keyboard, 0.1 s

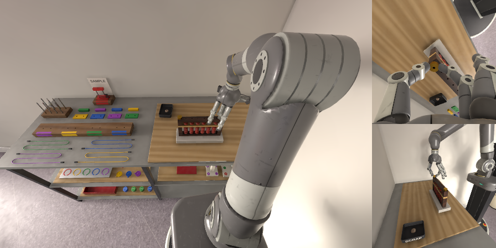R 206 557 550, 0 100 0, -64 0 -77, 19, tips 0 -22 176, 30 98 175, 0 21 177, -30 95 176. Base. Camera 774, 0 76 65, 100 0 0

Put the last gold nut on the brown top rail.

> x15
